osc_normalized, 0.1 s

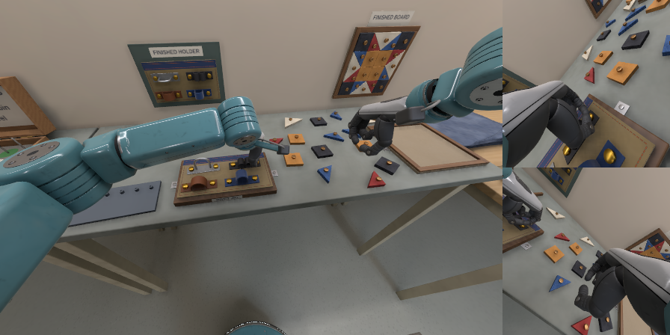R 472 -309 131, 0 0 -100, 100 0 0, 4, tips 18 33 107, 18 61 108, 6 44 74. L 565 -80 31, 1 -1 -100, -95 31 -1, 0, tips 17 -41 105, 20 -51 106, 7 -45 64. Base. Head -9 46. Camera 205 -12 382, 69 -11 -72, -15 -99 0

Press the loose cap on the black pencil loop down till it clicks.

[0.000, 0.000, 0.000, 0.000, 0.000, 0.000, 0.92, 0.000, 0.000, 0.000, 0.000, 0.000, 0.000, 0.000, 0.000, 0.000, -0.020, 0.048, 0.079, 0.000, 0.000, 0.012, 1.00, -0.007, 0.053, 0.047, -0.007, -0.057, 0.041, 0.000, 0.001, 0.018, 0.000, 0.000, 0.000, 0.000, 0.000]
